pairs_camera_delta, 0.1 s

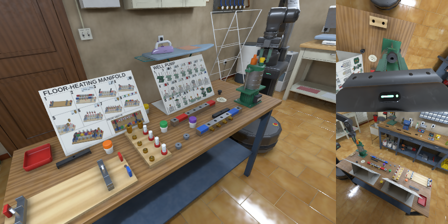R 570 -311 949, 4 85 52, 78 30 -55, 28. Base. Camera 1297, -4 -85 -52

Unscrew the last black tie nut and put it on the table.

position x=+0 y=+0 z=+1 rotation rx=+0.1 ry=+0.1 rz=+0.0 grip=+15 | base forward=+0 left=+0 turn_left=+0.0
